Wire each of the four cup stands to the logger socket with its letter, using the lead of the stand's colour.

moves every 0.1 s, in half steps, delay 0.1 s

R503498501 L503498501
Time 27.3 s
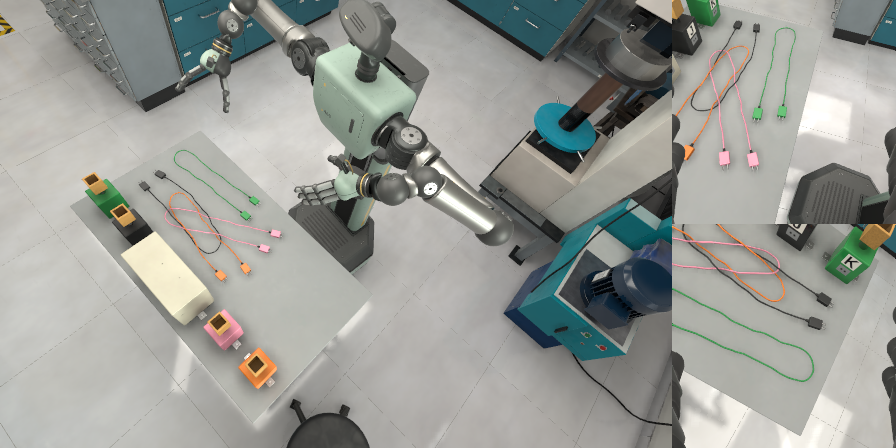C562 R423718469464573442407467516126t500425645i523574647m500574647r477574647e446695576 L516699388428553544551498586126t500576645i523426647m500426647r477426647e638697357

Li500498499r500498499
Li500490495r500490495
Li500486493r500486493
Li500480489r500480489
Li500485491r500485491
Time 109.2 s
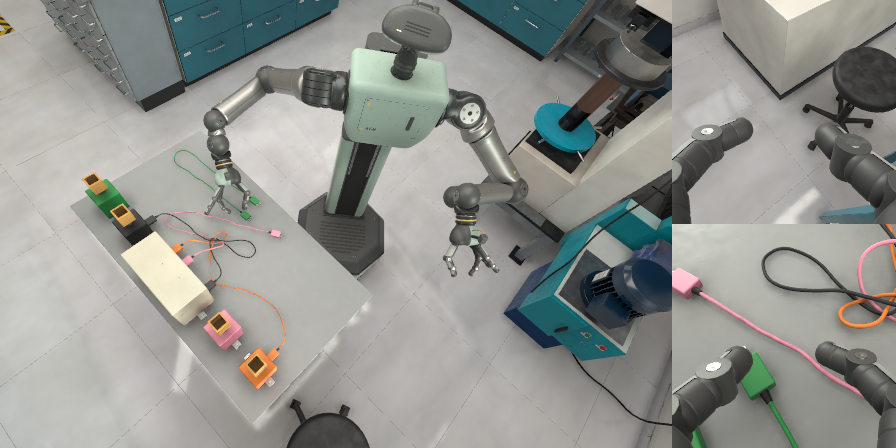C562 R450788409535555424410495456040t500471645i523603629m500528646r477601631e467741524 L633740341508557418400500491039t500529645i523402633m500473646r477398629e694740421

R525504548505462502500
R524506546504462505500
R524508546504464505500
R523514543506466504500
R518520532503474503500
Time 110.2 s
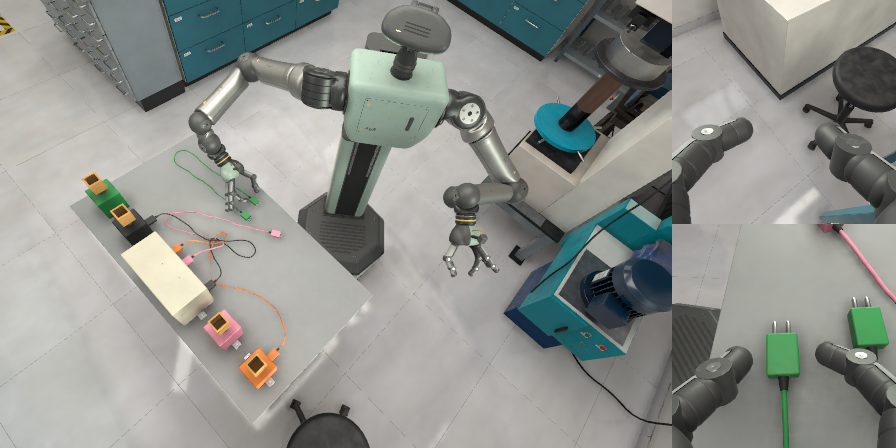C562 R459794427563562452442496419040t500471645i523603629m500528646r477601631e453727521 L633740341508557418400500491039t500529645i523402633m500473646r477398629e694740421

R503512501t500502500m500498500r500502498
R503524501500502500500t500507499i500498501m500490498r500501499
R502524504t500501500i500500499m500499500r500502498
R502520504t500502501i500501499m500498501
R501512502t500504500m500498501
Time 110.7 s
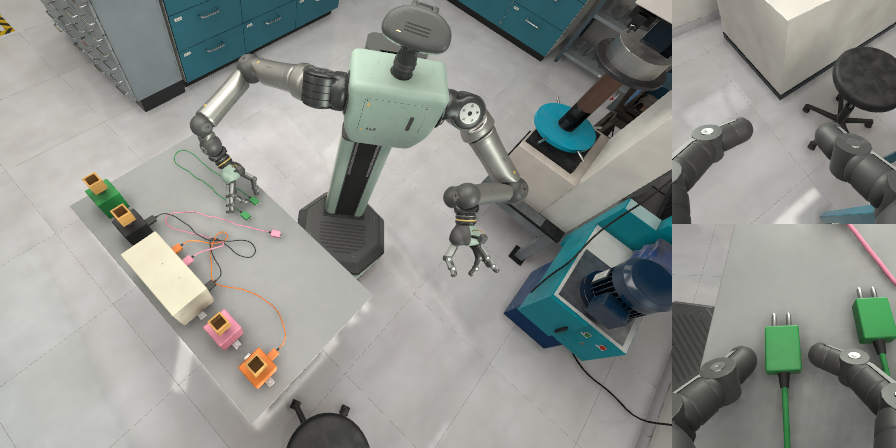C562 R459798427562562452441496419031t500474644i523601630m500523645r477600631e453728520 L633740341508557418400500491039t500529645i523402633m500473646r477398629e694740421

R503506501t500508501m500493501
R503502501t500509500m500495500
Rt500511496i500496503m500483494r500500499
Rt500525489i500494505m500465481r500498502
Rt500535480i500494505m500451465r500495504
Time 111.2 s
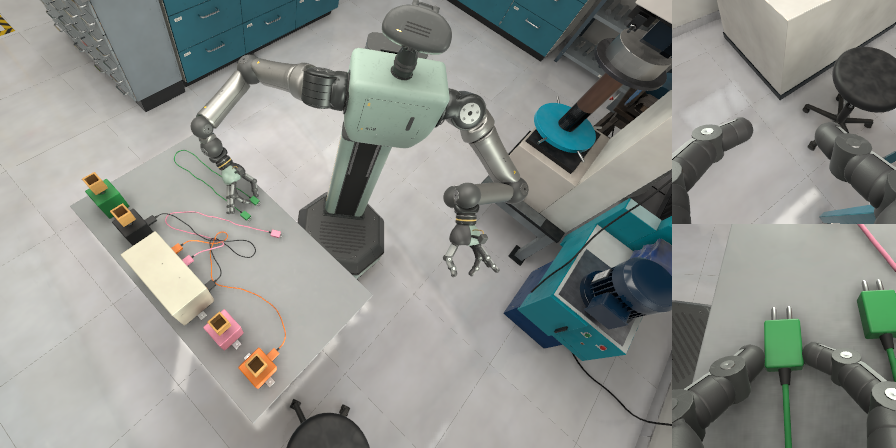C562 R459799427562562452441496419020t500480645i523601630m500518646r477600631e453729520 L633740341508557418400500491039t500529645i523402633m500473646r477398629e694740421

Rt500535479i500494505m500451464r500493506
Rt500535479i500494505r500492506
R502496504499502498500i500493505r500494505
R499472503499508498500t500534480i500493504r500493505
R494446502498514496500i500493504m500451464r500494505
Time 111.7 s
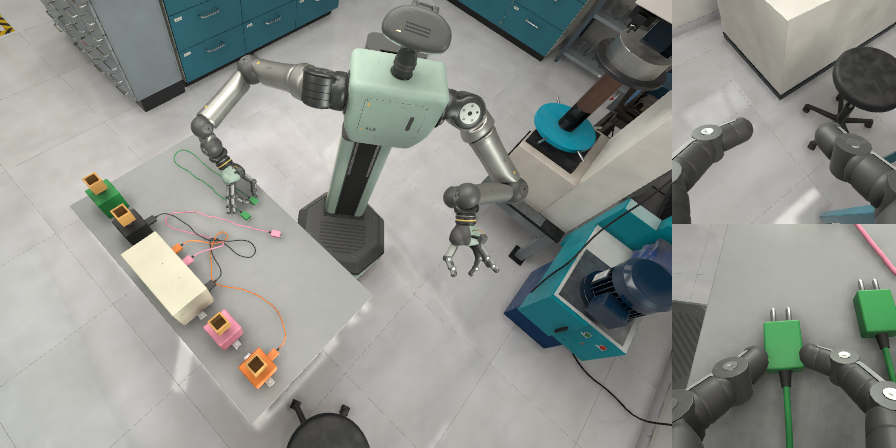C562 R459799427561561450440495420018t500482644i523592638m500517645r477596635e455729522 L633740341508557418400500491039t500529645i523402633m500473646r477398629e694740421

R476432504497524497500t500532482i500493504m500453467r500494504
R455436506496532495500t500527487i500493504m500459475r500493504
R438452507495536493500t500522491i500493504m500466482r500493504
R424468506494538496500t500516494i500493503m500474488r500493504
R419480504495538498500t500516494i500493503r500493504
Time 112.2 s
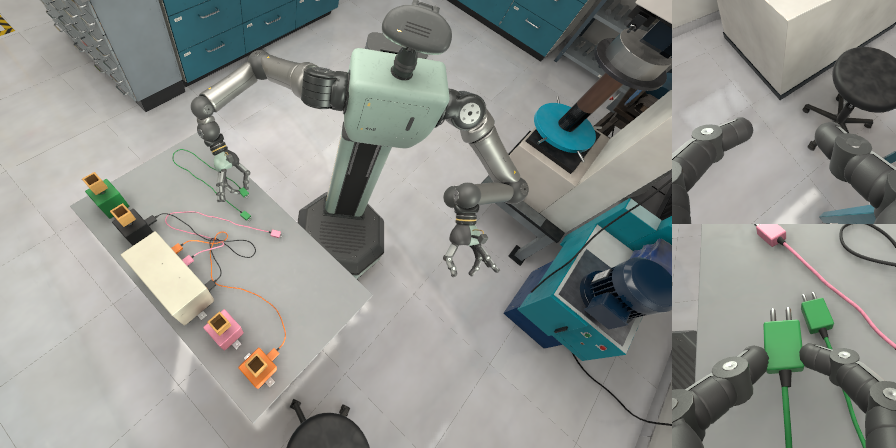C562 R449784427550558435423495437018t500481644i523583643m500517646r477586641e462729528 L633740341508557418400500491039t500529645i523402633m500473646r477398629e694740421

R417490505495536498500r500495502
R418496507495536498500i500498501m500475488r500498501
R416498508496538500500r500499500e520536491
R415500506497538499500i500501500r500498501e520540485
R419502504497538499500t500519492m500472486
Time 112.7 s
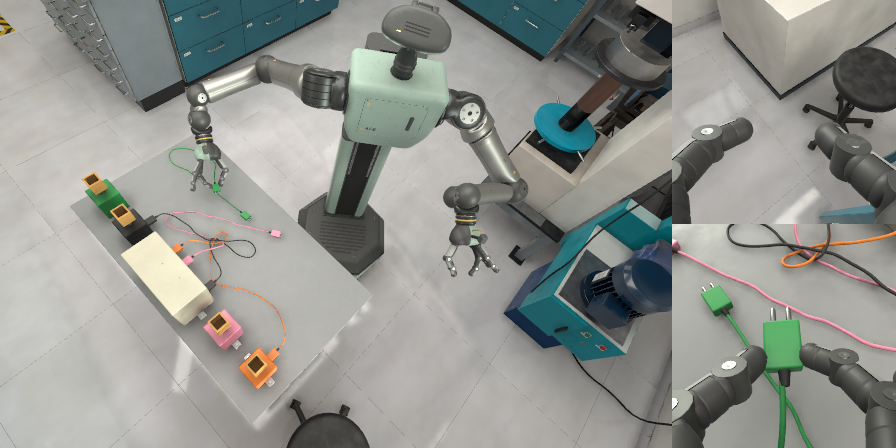C562 R423782428522553418404495471019t500481644i523576645m500517646r477580644e468738528 L633740341508557418400500491039t500529645i523402633m500473646r477398629e694740421

R417502505500538500500t500522490m500467483
R418502507501538502500t500526487m500462478r500499500
R417500505501538502500t500529485m500458474
R419500504503538501500t500532482m500455469
R419500504503538501500t500535480m500451464
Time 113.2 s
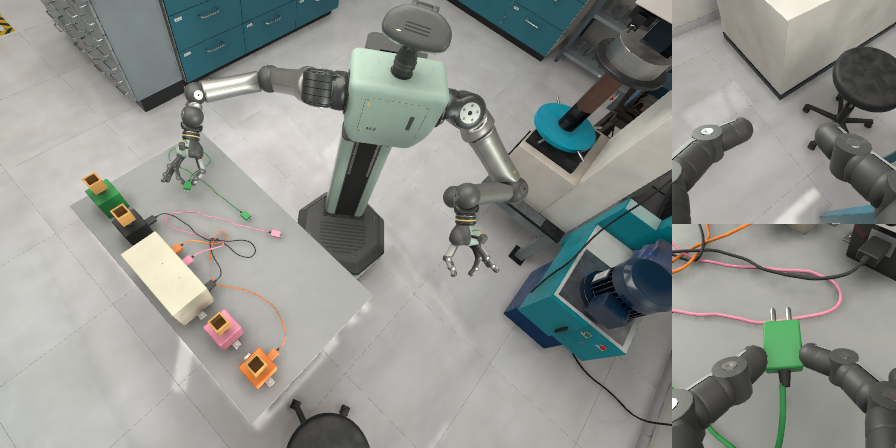C562 R399783429493553416400496506018t500481644i523577645m500517646r477577645e469743524 L633740341508557418400500491039t500529645i523402633m500473646r477398629e694740421

R417500505503538501500
R417500505504538500500t500534480
R420500502506538499500
R419504500506538499500
R420506497506536499500
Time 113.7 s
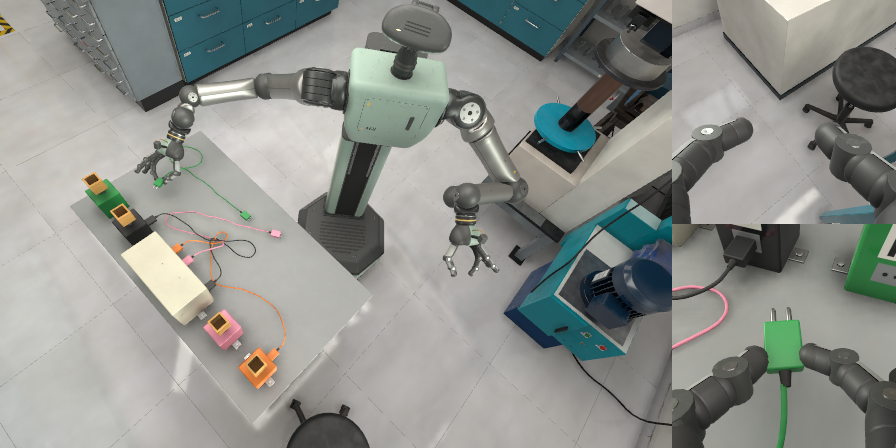C562 R377783430467556424407496537018t500482644i523577645m500517645r477578645e466746519 L633740341508557418400500491039t500529645i523402633m500473646r477398629e694740421

R423512494506536498500
R428518490506536498500
R442522486506530498500e475506463
R461524484504520498500e480504469
R483516490503512501500e492504482
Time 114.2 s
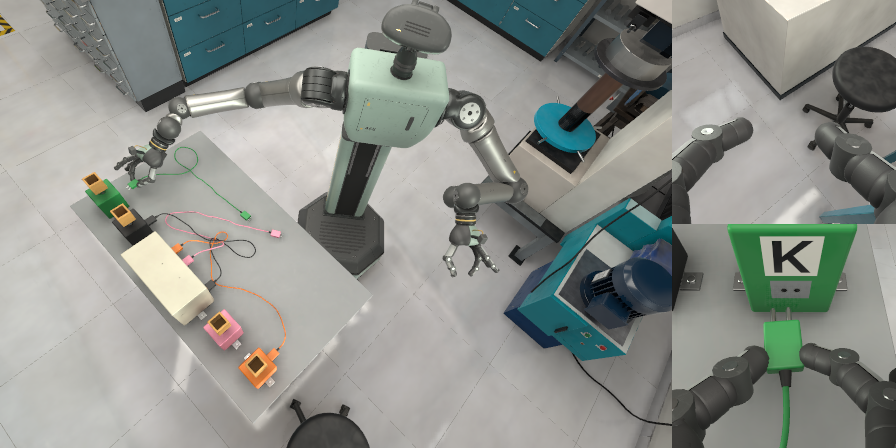C562 R356788427447561441424496565018t500482644i523577645m500517645r477578645e459748508 L633740341508557418400500491039t500529645i523402633m500473646r477398629e694740421

Rt500532482m500453467r500499500
Rt500529485i500499500m500457472
Rt500524489i500496501m500463479r500496502
R500498500t500518493i500495502m500471486r500496502
R500500496t500515494i500498501m500474488r500498501
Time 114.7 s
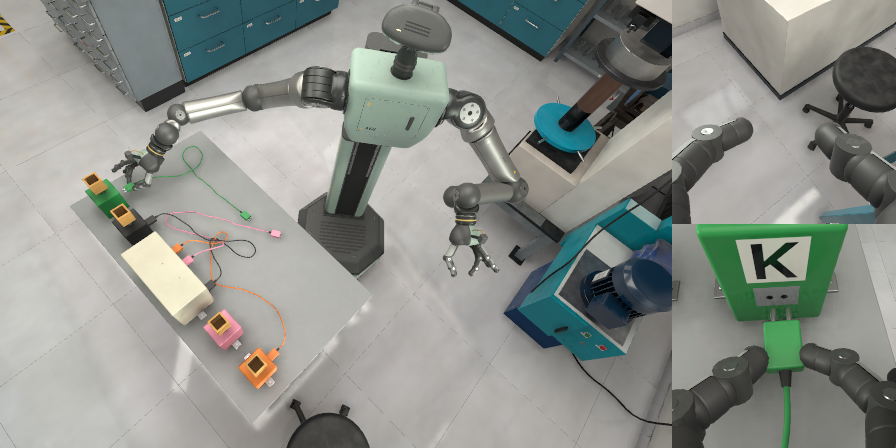C562 R353790426444562445428495569018t500481644i523575646m500517646r477575646e458748506 L633740341508557418400500491039t500529645i523402633m500473646r477398629e694740421

R501502493500502500500i500501500r500501500
R499500494
R497498493i500503499r500503499
R495496493
R492498492
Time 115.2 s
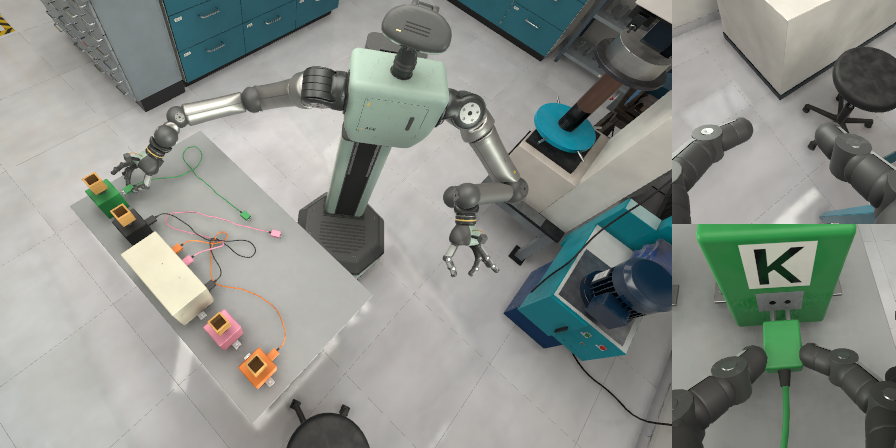C562 R352791424443562446428495569019t500481644i523575646m500517646r477576646e457749504 L633740341508557418400500491039t500529645i523402633m500473646r477398629e694740421

R492498492
R494496492
R492498491t500519492i500501499m500472486
R492498491t500522490m500467482r500501499
R492496491t500526488m500462478
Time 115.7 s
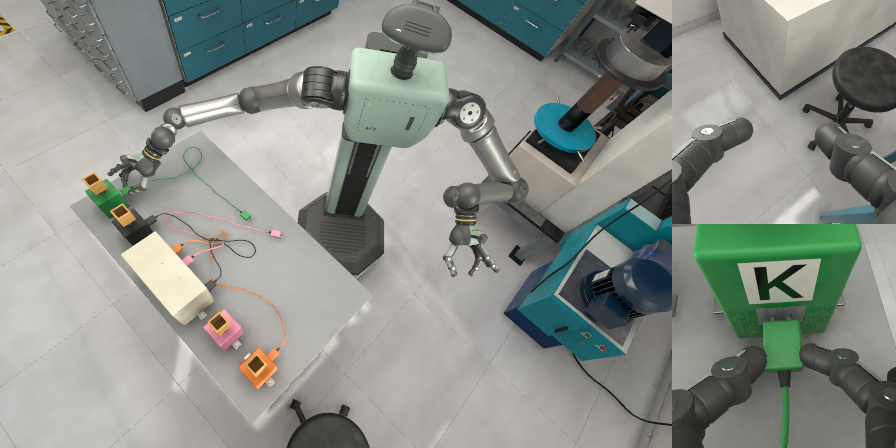C562 R350791422443562446428495569019t500481644i523577646m500517646r477577646e455748502 L633740341508557418400500491039t500529645i523402633m500473646r477398629e694740421

R491498489t500529485m500458473
R487498486t500531483m500454468
R487498486t500534480m500451463
R487498486t500534480m500451464
R484498483
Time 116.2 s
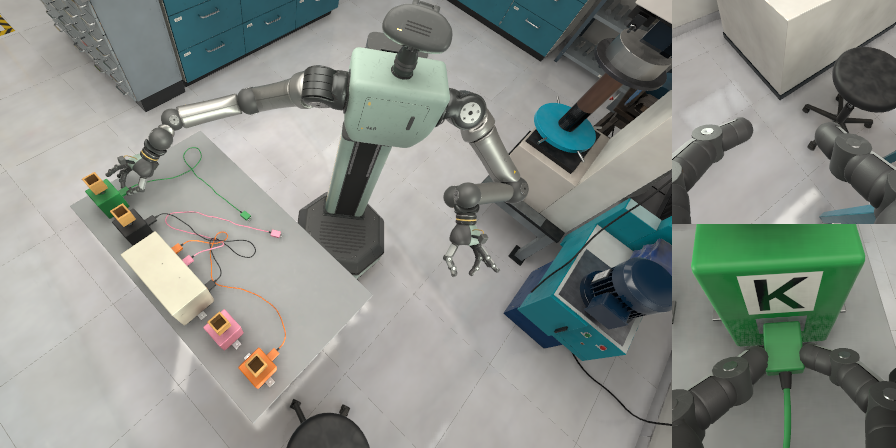C562 R349791420443562446428495569018t500482643i523577645m500517645r477578645e453747500 L633740341507557418400500491039t500529645i523402633m500473646r477398629e694740421

R481498482
R485498485
R493498494
R502498506
R504498505
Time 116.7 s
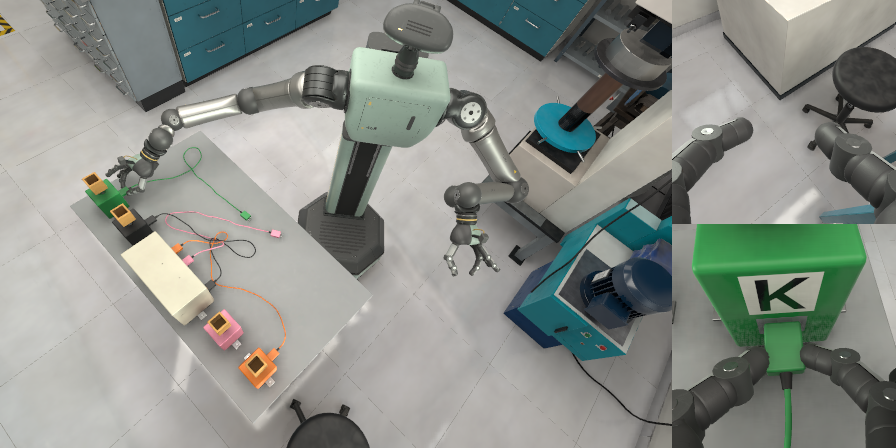C562 R349791420443562446428495570018t500482643i523577645m500517645r477578645e454748500 L633740341508557418400500491039t500529645i523402633m500473646r477398629e694740421

R503498503
hold
hold
R502498499t500518492m500471486
R499498498t500501500m500499500
Rt500499500m500500501
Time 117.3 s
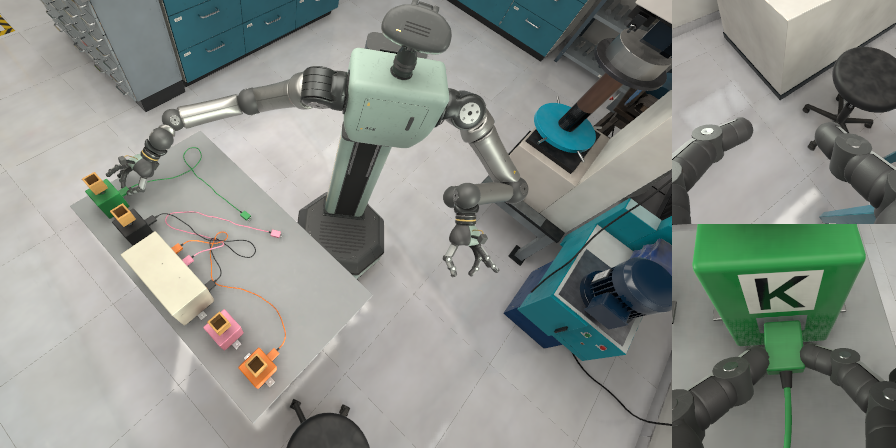C562 R349791420443562446428495570018t500482643i523577645m500518646r477578645e454748501 L633740341508557418400500491039t500529645i523402633m500473646r477398629e694740421

R503498501
R505496507t500500499m500499500
R512494512498498501500t500499500i500502499m500500499r500502499
R528486525498492501500t500496500m500503499
R544480536498484501500t500499500m500500499
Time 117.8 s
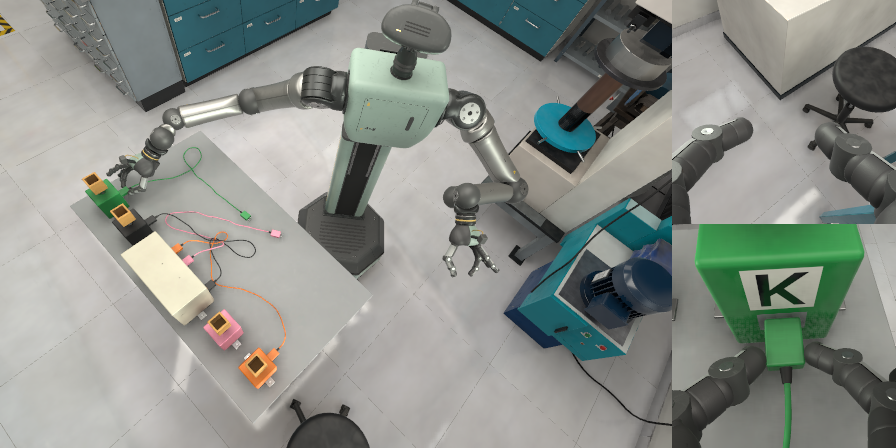C562 R351791422444561444427495568024t500480643i523578645m500521647r477578645e456748504 L633740341508557418400500491039t500529645i523402633m500473646r477398629e694740421

R558480534494474502500t500496500i500504498m500503499r500504498e527492552
R569484525493466503500t500494501i500511494m500505500r500513493
R573490512494462502500t500494501i500514492m500506500r500517490
R575494503494462502500t500495501i500516490m500504501r500516490
R575496498494462502500i500513491r500511492
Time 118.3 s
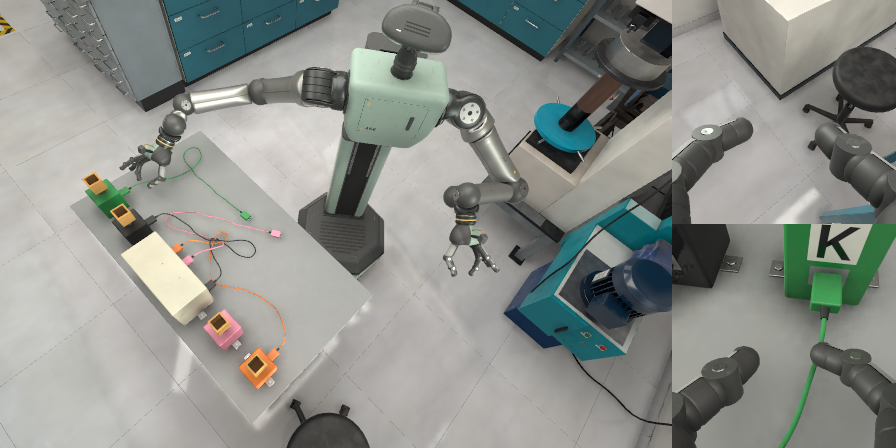C562 R367787428458558430413495549034t500474644i523587640m500525646r477589639e462747514 L633740341508557418400500491039t500529645i523402633m500473646r477398629e694740421

R576496494494462502500t500498501i500510493r500507494
R576498489494462501500m500501500
R575500487496462500500t500499500r500503498
R576500485497460499500t500499500i500501499
R575500483497460499500
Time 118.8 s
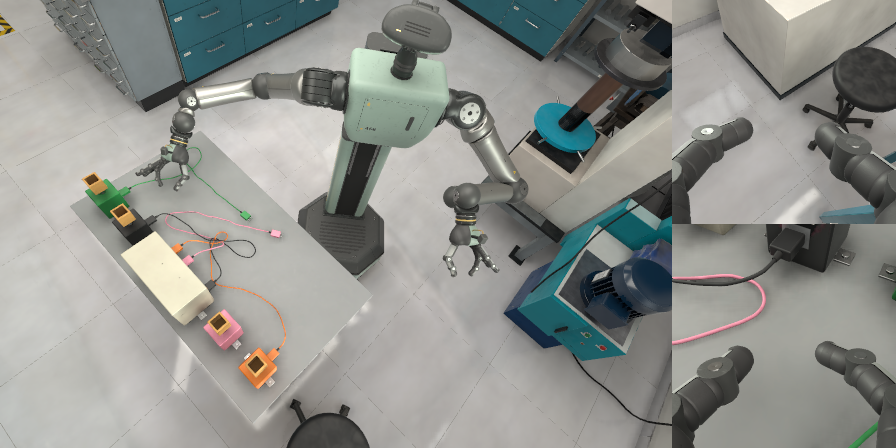C562 R390787425487554417401495512040t500471645i523602630m500528647r477602629e465744520 L633740341508557418400500491039t500529645i523402633m500473646r477398629e694740421

R574500484497462499500
R575500483499462498500e479474502
R575498483502462499500i500502498
R575500483502460499500
R575500483502460499500
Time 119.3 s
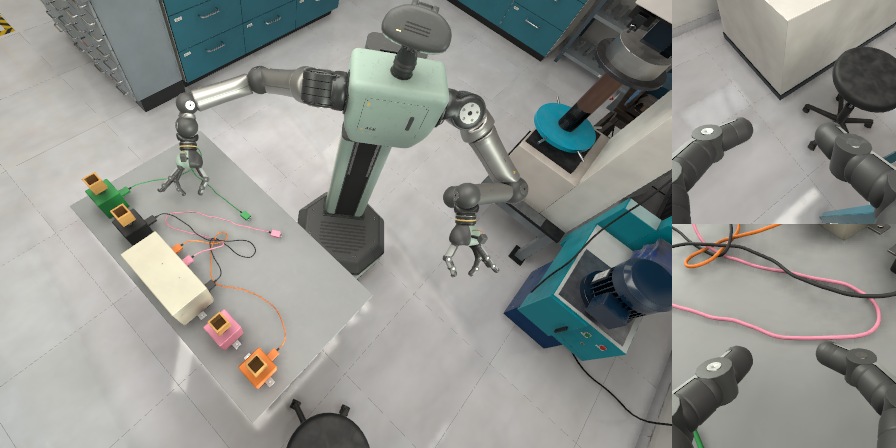C562 R411787420518554417403495476040t500470645i523601631m500528647r477602629e459738520 L633740341508557418400500491039t500529645i523402633m500473646r477398629e694740421

R575500483503462501500
R577500482503462501500
R577500482503462503500
R575500481503462503500
R575502481505462502500
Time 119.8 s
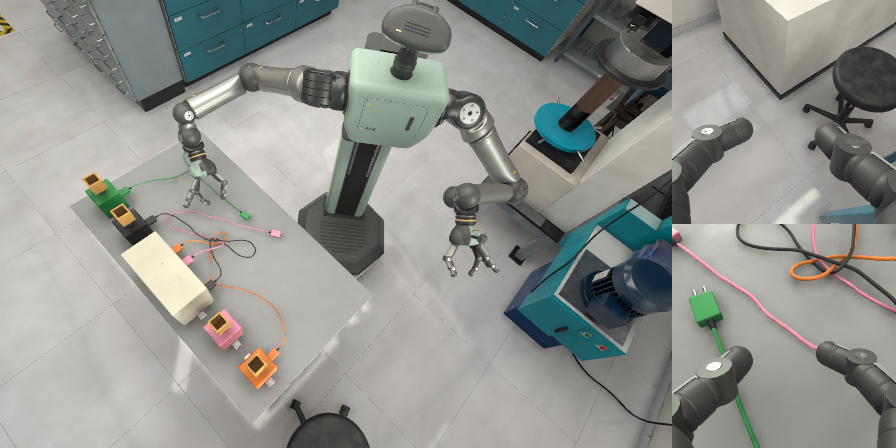C562 R431788415543556429416495446040t500470645i523601631m500528647r477602629e454734516 L633740341508557418400500491039t500529645i523402633m500473646r477398629e694740421

R575506481506462504500
R571510483504464505500
R558518488503470503500
R542522491503478503500
R523514497
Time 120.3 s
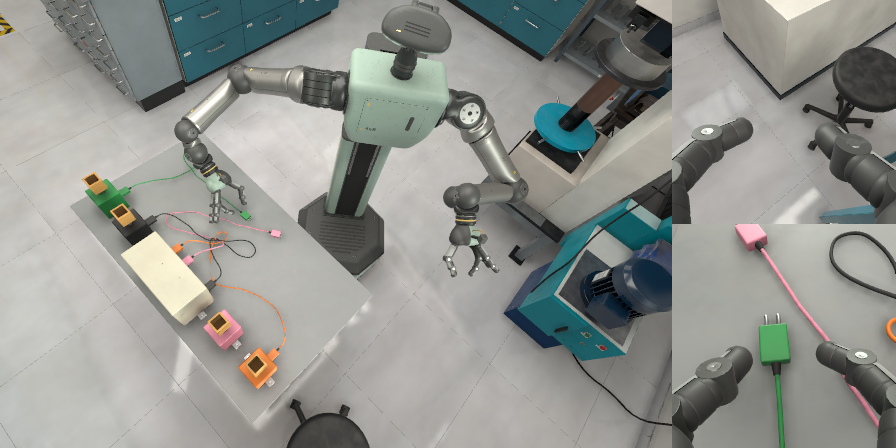C562 R450791411562561450439496421040t500470645i523601631m500528647r477602629e445730507 L633740341508557418400500491039t500529645i523402633m500473646r477398629e694740421

R509504501
hold
hold
R500510500t500502500i500502498m500498500
R500524500498502501500t500503499i500501499m500495499
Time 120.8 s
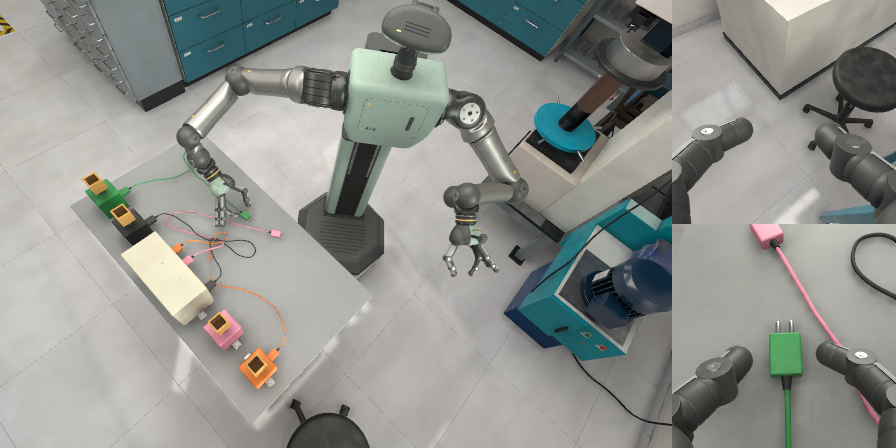C562 R453793410563561453443496418040t500470645i523601631m500528647r477602629e444730506 L633740341508557418400500491039t500529645i523402633m500473646r477398629e694740421

R501526502t500512497i500499500m500483495r500498502
R502520504500502500500t500502500i500502498m500498500r500500499
R501512502t500504501m500499501
R503506501t500504501m500505502
R503502501m500502501
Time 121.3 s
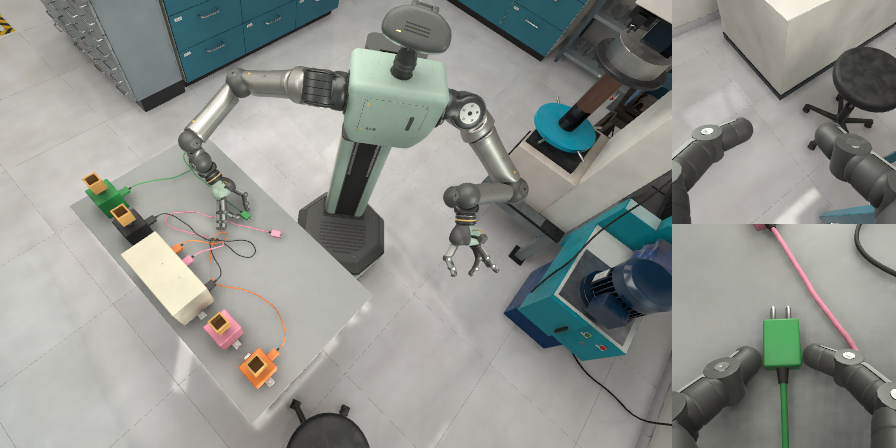C562 R453799410563561452442496419028t500476645i523599632m500522646r477600631e445732505 L633740341508557418400500491039t500529645i523402633m500473646r477398629e694740421

hold
Rt500505500
hold
Rt500505500
Rt500508497i500502498m500486496r500502498
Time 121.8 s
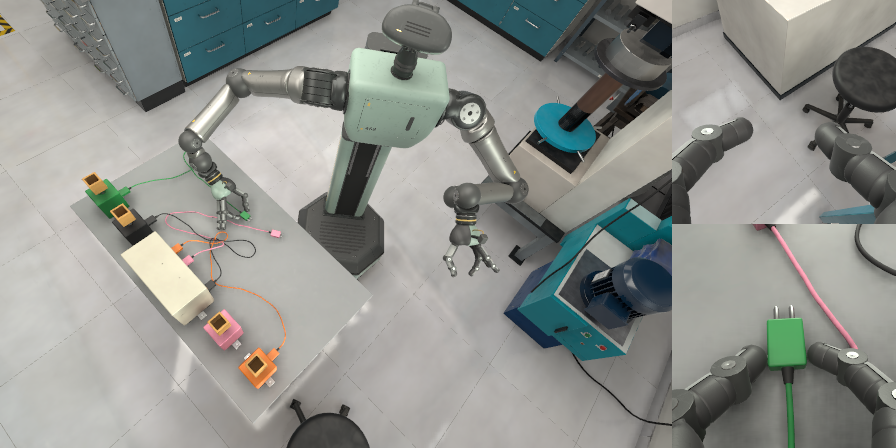C562 R453799410563561452442496419024t500481645i523600632m500523646r477600631e445732505 L633740341508557418400500491039t500529645i523402633m500473646r477398629e694740421

Rt500522490i500499500m500465484r500499501
Rt500533480i500497503m500451468r500496503
Rt500535478i500495504m500451465r500493505
Rt500535478i500495504m500451465r500492506
Rt500534479i500495504r500492506
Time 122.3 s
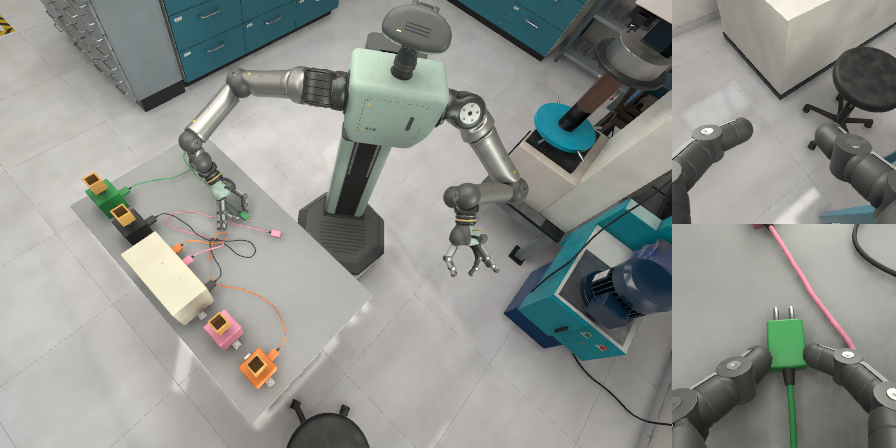C562 R452799410562561451441494419018t500484643i523594636m500519646r477597634e445732505 L633740341508557418400500491039t500529645i523402633m500473646r477398629e694740421

Ri500495503
R506496504501500497500r500493505
R505476502501508497500i500497502
R501456497498516496500i500495503e519504529
R499446492496526495500t500531482i500494503m500453469
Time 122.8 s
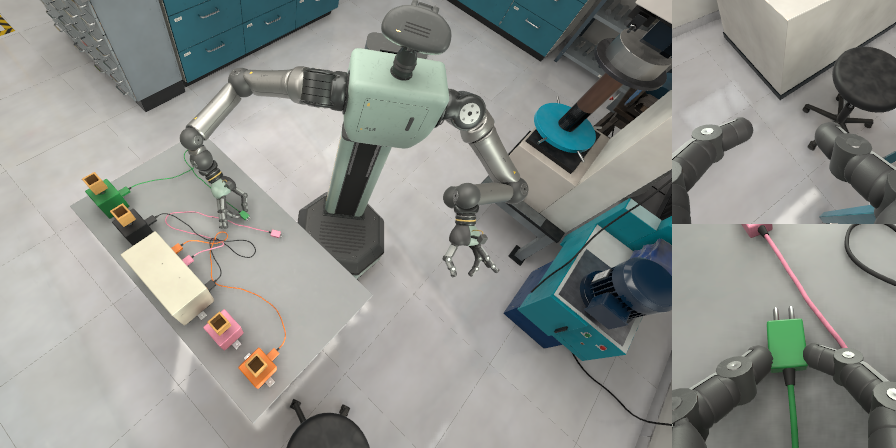C562 R452795409559560446436494423018t500484643i523588640m500519646r477586642e448733509 L633740341508557418400500491039t500529645i523402633m500473646r477398629e694740421

R498448486496534495500t500526486i500495503m500459476r500501500
R499458477496536495500t500521490i500494503m500466483r500499500
R496466465494538496500t500516494i500494503m500474489r500501499
R495472459494538496500i500497501
R494480457494536496500i500499500r500498501
